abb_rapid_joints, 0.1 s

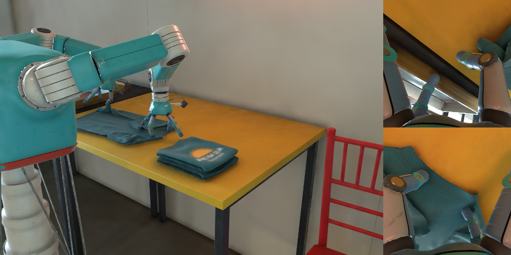R joints 101 36 -109 87 -73 58 57, 493 -117 14, 0 1 -100, -99 -12 0, 71, tips 0 -42 123, 96 0 108, 0 43 123, -96 0 109. L joints 84 51 -87 87 -101 94 -35, 519 315 46, 0 41 -91, 2 -91 -41, 40, tips 0 26 123, 96 0 109, 0 -27 123, -96 0 109. Torso joints 376. Base. Camera -354 -1146 534, 65 67 -36, 71 -70 -1
T_ROB_R: MoveAbsJ [101.2,35.7,-108.9,86.9,-72.6,58.5,56.6], vmax, fine, tool0;
T_ROB_R: g_MoveTo 71.3;
T_ROB_R: Set_thumb [0.0,-42.1,123.5];
T_ROB_R: Set_index [96.2,0.0,108.4];
T_ROB_R: Set_middle [0.0,42.6,123.1];
T_ROB_R: Set_ring [-96.2,0.0,108.6];
T_ROB_L: MoveAbsJ [84.3,51.3,-86.5,87.2,-101.1,94.2,-35.1], vmax, fine, tool0;
T_ROB_L: g_MoveTo 39.6;
T_ROB_L: Set_thumb [0.0,26.4,123.3];
T_ROB_L: Set_index [95.6,0.0,109.1];
T_ROB_L: Set_middle [0.0,-26.6,123.2];
T_ROB_L: Set_ring [-96.2,0.0,108.6];
Set_torso [376.5];
Set_base [0.0,0.0,0.0];

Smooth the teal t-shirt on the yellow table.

T_ROB_R: MoveAbsJ [101.2,35.8,-109.1,87.1,-72.9,58.2,56.7], vmax, fine, tool0;
T_ROB_R: g_MoveTo 72.5;
T_ROB_R: Set_thumb [0.0,-41.6,123.5];
T_ROB_R: Set_index [96.7,0.0,108.2];
T_ROB_R: Set_middle [0.0,43.6,123.4];
T_ROB_R: Set_ring [-96.4,0.0,108.8];
T_ROB_L: MoveAbsJ [85.0,51.1,-86.2,86.1,-100.6,94.7,-36.2], vmax, fine, tool0;
T_ROB_L: g_MoveTo 39.2;
T_ROB_L: Set_thumb [0.0,25.8,122.7];
T_ROB_L: Set_index [95.7,0.0,109.1];
T_ROB_L: Set_middle [0.0,-26.3,123.4];
T_ROB_L: Set_ring [-95.9,0.0,108.4];
Set_base [0.1,0.0,0.0];
